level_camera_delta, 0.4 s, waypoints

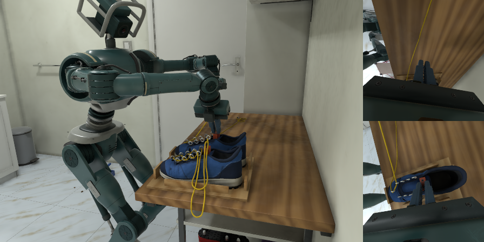R 114 296 944, 20 88 44, 92 -1 -40, 8. L 154 283 1267, 10 95 -29, 90 -21 -39, 4. Base. Camera 435, -1 27 96, 100 3 0

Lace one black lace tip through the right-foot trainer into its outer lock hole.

R500513500499499501501 L520490540497501502496 B500500500
